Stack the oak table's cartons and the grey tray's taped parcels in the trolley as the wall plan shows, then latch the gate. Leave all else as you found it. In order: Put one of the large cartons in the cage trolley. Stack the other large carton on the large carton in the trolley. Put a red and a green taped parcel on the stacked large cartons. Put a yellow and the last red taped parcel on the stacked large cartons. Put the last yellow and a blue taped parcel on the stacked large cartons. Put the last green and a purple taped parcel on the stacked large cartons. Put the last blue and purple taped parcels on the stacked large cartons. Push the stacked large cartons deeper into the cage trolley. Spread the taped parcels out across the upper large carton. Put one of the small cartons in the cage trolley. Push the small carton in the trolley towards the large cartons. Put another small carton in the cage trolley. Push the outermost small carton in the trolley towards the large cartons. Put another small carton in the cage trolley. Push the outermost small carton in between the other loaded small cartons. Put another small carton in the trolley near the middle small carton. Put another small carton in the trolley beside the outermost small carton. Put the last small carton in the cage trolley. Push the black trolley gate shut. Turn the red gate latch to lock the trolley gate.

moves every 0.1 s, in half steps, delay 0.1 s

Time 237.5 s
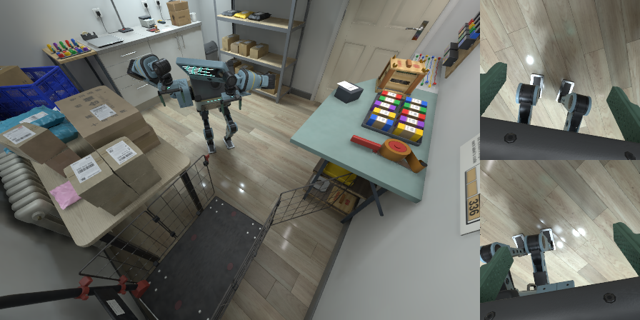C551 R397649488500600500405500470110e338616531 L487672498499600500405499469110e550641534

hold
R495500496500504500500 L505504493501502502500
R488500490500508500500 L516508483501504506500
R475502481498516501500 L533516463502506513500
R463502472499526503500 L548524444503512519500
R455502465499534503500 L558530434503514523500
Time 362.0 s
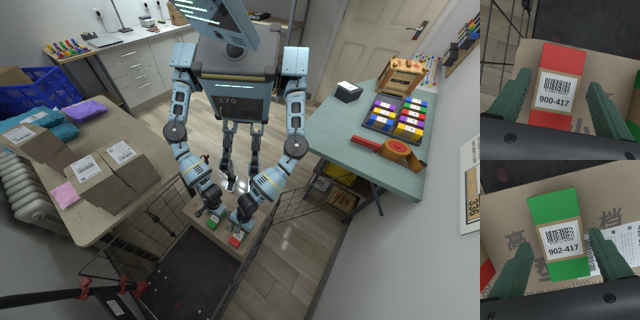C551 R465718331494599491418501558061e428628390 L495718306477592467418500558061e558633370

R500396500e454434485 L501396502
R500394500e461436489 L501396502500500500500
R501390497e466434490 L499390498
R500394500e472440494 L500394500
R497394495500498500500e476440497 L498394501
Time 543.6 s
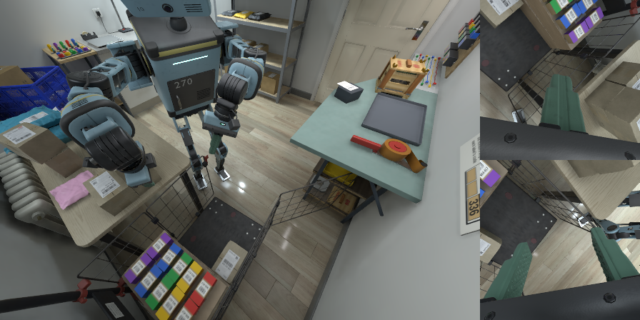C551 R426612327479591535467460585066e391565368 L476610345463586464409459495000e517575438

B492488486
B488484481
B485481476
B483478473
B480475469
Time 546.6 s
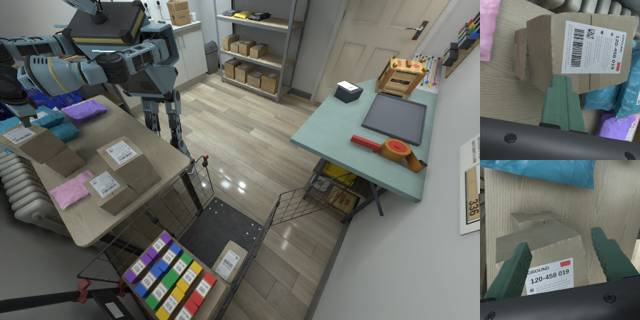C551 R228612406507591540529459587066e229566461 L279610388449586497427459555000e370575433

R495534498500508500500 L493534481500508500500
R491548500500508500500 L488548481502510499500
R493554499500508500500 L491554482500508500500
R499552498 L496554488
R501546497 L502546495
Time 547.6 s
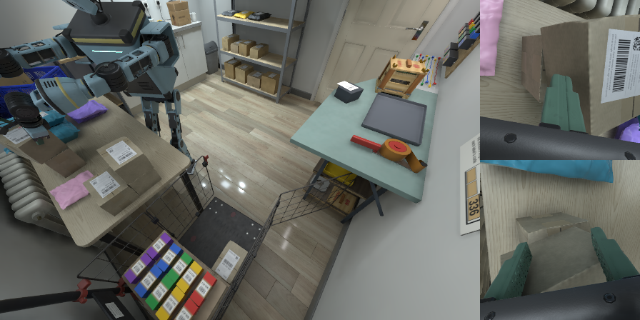C551 R228633405509591540535459584066e228577460 L278631383448586500431458559000e361585437

R517502494 L483504506
R518500495 L485500506
R517500494 L486500507
R517500494 L486500507
L488500506501502502500
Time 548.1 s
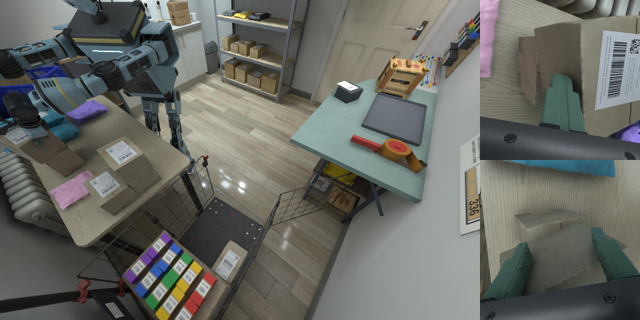C551 R230634404509591540536460584066e230577459 L275632384449586500430459559000e357585439

hold
L487500509
hold
hold
L484498513
R515498494 L480496514
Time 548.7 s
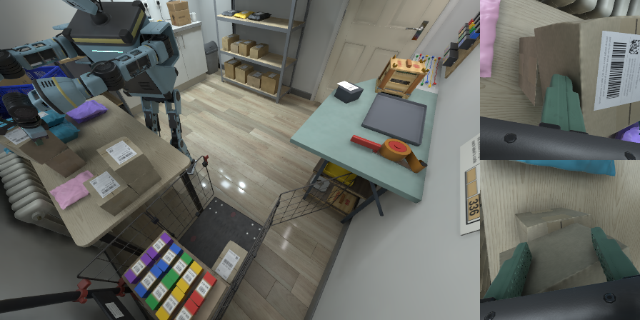C551 R231634404510591540536460584066e230577459 L275632384450586500430460559000e356585439

R515494494 L480492514
R516490496 L480486514
R518480495 L482476514
R520472494 L487466514
R528468493e515478494 L496462513
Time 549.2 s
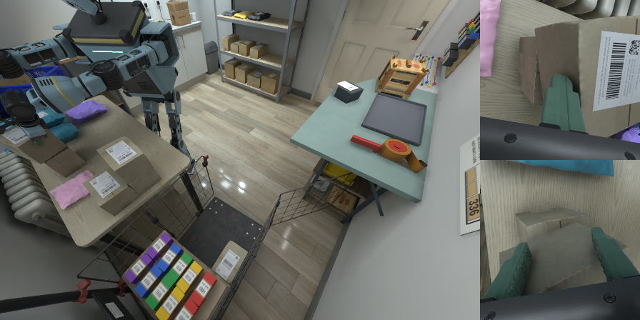C551 R231632404510591540536459584066e230576459 L275631384451587499429460558000e356584439

R537468492500496500500 L505462513503502505500
R541468501500494500500 L509464522503500505500
R539472514500492500500 L511466539503498505500
R529474530500488500500 L507468562505494504500
R520474544500484500500 L500470579505490504500
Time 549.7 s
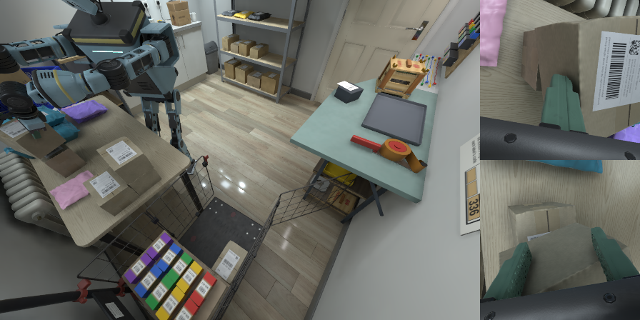C551 R236624406508591540533460585066e226570462 L281622387451587498427460555000e373580432

R511474553499484498500 L495470590505488504500
R507476557499484498500e453476540 L490470595506488504500
R506476560500484500500e458474542 L488470596506488504500
R506474560502482499500 L490470595507488505500
R506472560502484499500 L492470594505486506500
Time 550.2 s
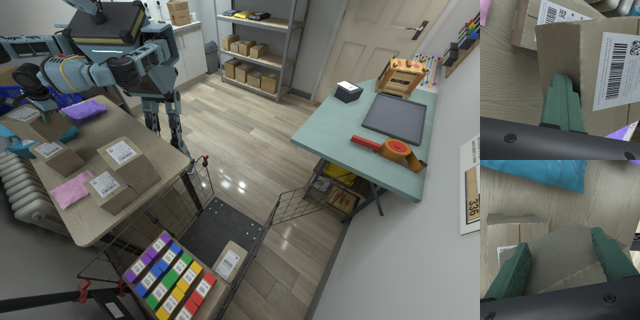C551 R236619420503591541521460589066e215565472 L283617407452588494420459545000e383576430

R506474560500484500500e470470542 L491472592505486504500
R504474561500484500500e473466543 L491470592506488504500
R505476563500484500500 L491470592506488504500
R505476563500484500500 L490470590505486504500
R504474561502484499500 L491470588505486506500
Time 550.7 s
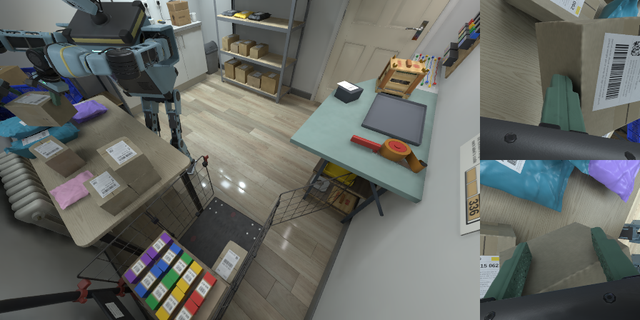C551 R235612436497591540508460591066e205559484 L283610431453588491415458531000e385569430

R504474561502484499500e482478543 L491472588505486506500e482466509
R504476561500484500500e482474548 L492472585505486504500
R504478556500486500500e484486540 L491476574504488503500
R504482547500488500500 L492478563503490505500
R506488533 L493484544503492505500
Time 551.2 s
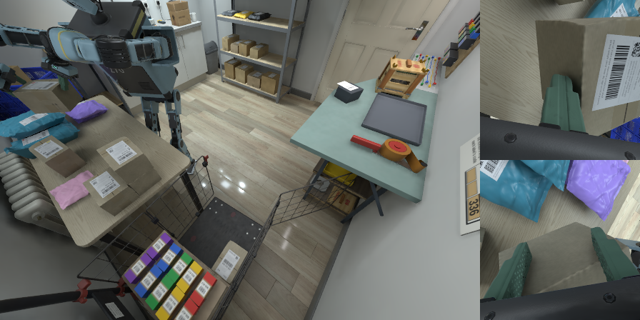C551 R234607452491591540495460592066e199556496 L282604453454588488412456517000e379560433

R506490521501494502500 L493488526502494504500
R505494511 L493492513
hold
hold
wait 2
B501501502
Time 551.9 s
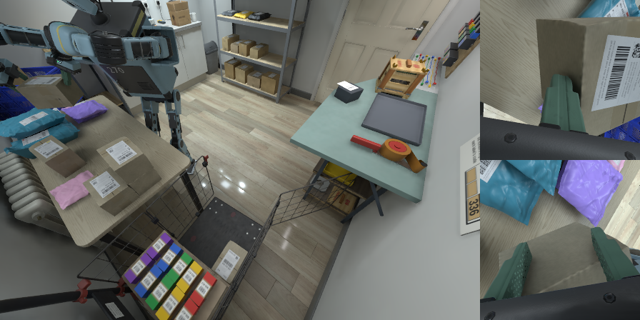C551 R234605457489591539492460591066e198556500 L282603460454588487411456512000e376558434

B503503504
B504504505
B504505506
L495494498 B505506507
B506506508
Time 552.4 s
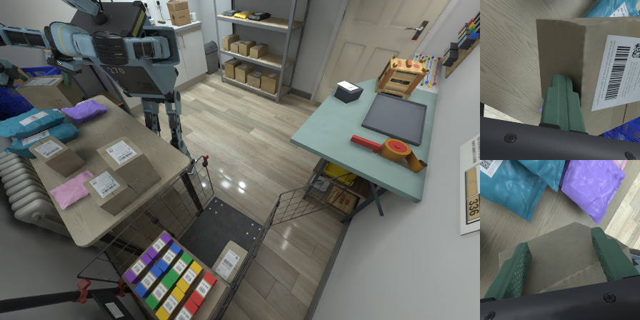C551 R236605454489591539490460591066e200556496 L284603458454588486411456511000e379558433

B506507508
B506507509
B507507510
B507507510
B507508509
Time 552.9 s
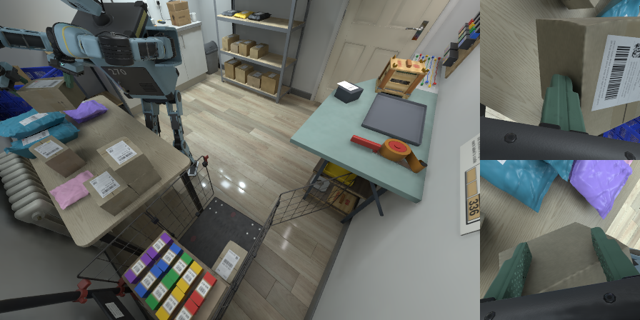C551 R242605447487591539487460591066e204556488 L290602452455588485411456508000e386558431

B506507509
B506506508
B505506507
B504505506
B504504506
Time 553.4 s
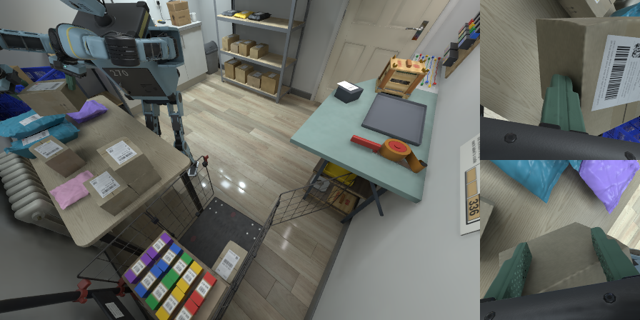C551 R248605440486591538484460590066e209556480 L296602447455588483411456505000e392557429

B503503504
B502502502
hold
B500501501
B501501502
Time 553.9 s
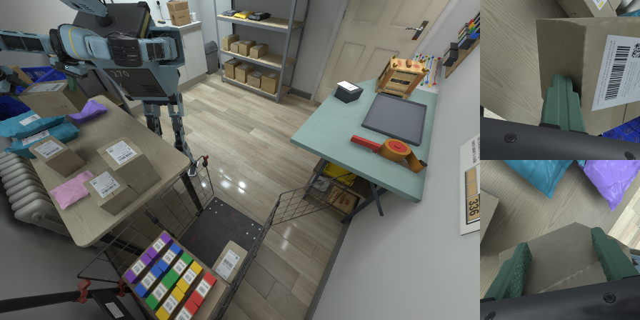C551 R251605437485591538483460590066e211556476 L298602445456588483411455504000e395558428

B503503504
B504504505
B504505506
B505506507
B506506508
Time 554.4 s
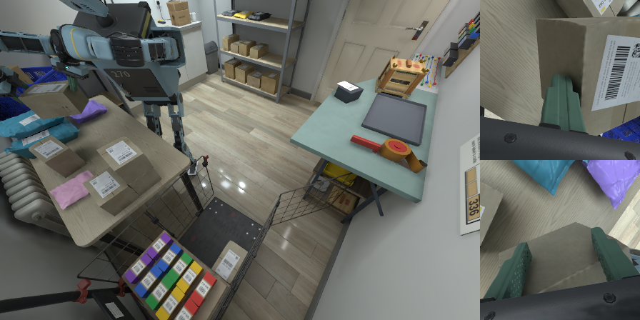C551 R254605434485591538482460590066e213556473 L301602442456588482410456502000e398558427

B507507509
B507507510
B507507510
B506508509
B506508509
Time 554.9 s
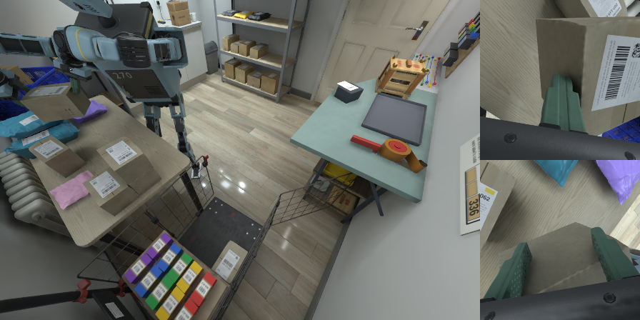C551 R260605427484591537479460589066e219556464 L308602437456588481410455499000e405558425

B506507509
B506505508
B505504506
B503504505
B502503504
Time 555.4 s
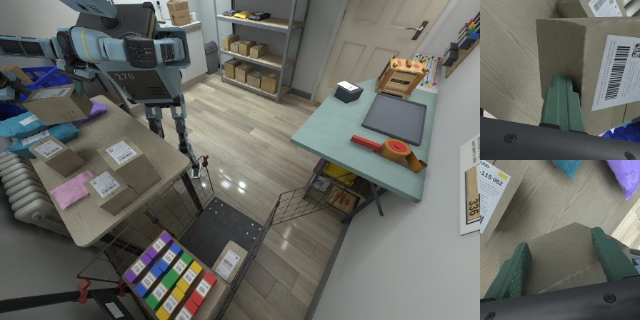C551 R267605421482591537476460588066e224556457 L314602433457588479411455496000e411558424

B502502502
hold
B501501501
B501502503
B502503504
